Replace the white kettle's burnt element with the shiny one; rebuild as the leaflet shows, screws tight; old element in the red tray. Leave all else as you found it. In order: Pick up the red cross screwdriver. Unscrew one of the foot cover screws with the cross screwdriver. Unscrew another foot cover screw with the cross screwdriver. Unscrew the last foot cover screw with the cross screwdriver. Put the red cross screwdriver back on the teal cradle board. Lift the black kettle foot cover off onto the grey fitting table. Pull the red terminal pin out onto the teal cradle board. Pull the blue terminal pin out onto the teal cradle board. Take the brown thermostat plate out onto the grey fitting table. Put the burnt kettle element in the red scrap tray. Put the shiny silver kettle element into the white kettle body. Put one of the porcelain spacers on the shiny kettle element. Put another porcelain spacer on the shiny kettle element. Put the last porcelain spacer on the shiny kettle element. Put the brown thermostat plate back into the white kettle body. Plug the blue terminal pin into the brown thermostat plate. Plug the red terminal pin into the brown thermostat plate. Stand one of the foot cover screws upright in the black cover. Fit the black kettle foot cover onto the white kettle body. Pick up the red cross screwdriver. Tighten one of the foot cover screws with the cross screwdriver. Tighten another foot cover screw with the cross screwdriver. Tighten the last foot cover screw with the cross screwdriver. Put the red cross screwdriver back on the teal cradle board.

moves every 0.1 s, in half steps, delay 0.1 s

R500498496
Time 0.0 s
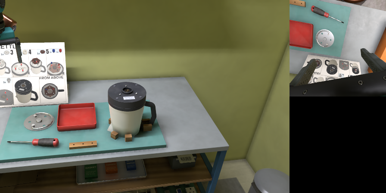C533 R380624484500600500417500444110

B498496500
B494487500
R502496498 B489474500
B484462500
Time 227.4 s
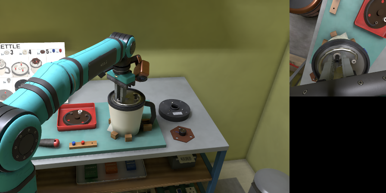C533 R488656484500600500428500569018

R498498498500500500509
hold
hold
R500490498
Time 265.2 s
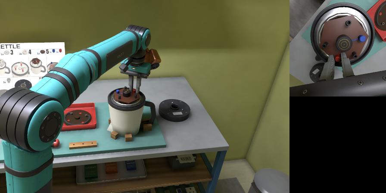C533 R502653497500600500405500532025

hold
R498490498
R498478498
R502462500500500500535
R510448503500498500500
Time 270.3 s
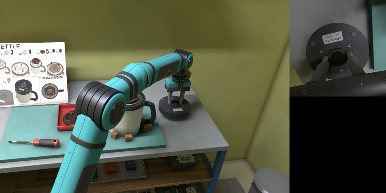C533 R552688531500600500402500482045

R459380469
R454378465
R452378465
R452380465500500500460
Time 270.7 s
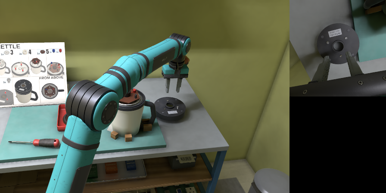C533 R545667526500600500402500482035

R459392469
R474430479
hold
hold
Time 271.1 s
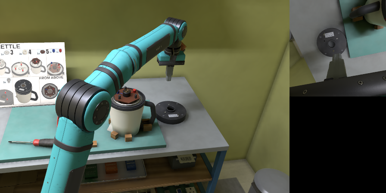C533 R539651522500600501402501482000

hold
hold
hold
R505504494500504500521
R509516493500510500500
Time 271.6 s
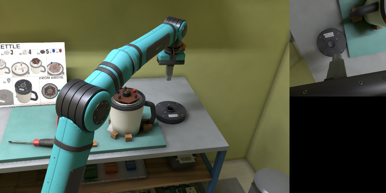C533 R539651522500600500402500482000

R522538486500520500500
R530558481500530500500
R539574478502540500500
R543584476500544500500
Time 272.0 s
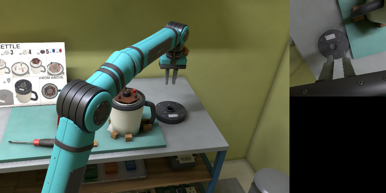C533 R543659520500600500400500495021

R545588475500546500500
R545588475500546500500
R541586476500542498500
R536580480500538498500
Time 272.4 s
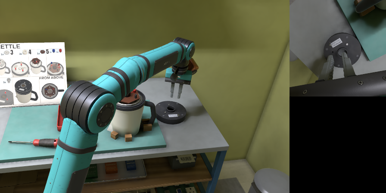C533 R551675516500600500403500522021

R526572485500528498500
R517562490500518500500
R507544493
R503530494
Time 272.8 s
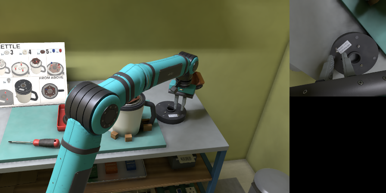C533 R555686514500600500407500537021

R500514496
hold
hold
hold
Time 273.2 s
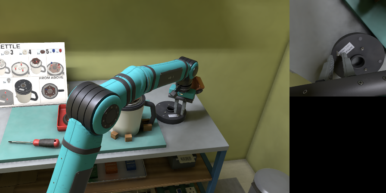C533 R555690514500600500408500538021

R498502498502498500500
R498506498502496500500
R498514498500494500500
R498518498
R498520498500496500500
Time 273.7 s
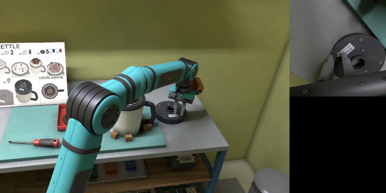C533 R555692514500600500407500536021

R500516498
hold
R500502498500500500497
hold
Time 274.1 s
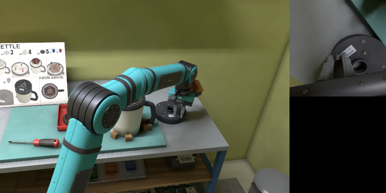C533 R555695514500600500406500535021

R498498498500500500497
hold
R500498496500500500497
hold
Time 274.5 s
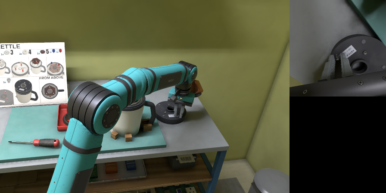C533 R555696514500600500406500535012

R500496498500500500497
hold
R498496498502500500497
hold
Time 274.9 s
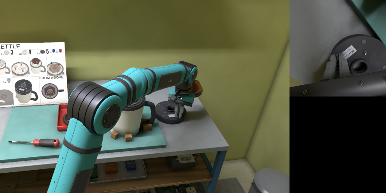C533 R555695514500600500406500535009

hold
R500490498500502500500
R500484498500506500500
R498484498500518500500
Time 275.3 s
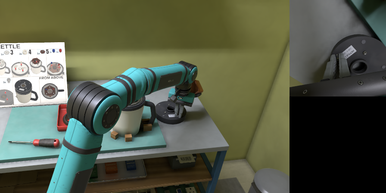C533 R555695514500600501406500535008

R498488498500534500500
R496494500500554500500
R496496500500570500500
R494496499500580500500
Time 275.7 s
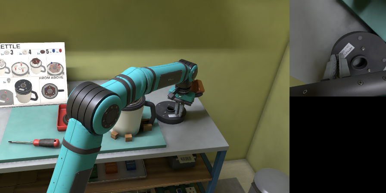C533 R555694514500600500417500556008

R494496497500584500500
R494496499500586500500
R494498499500586500500
R494498499500586500500
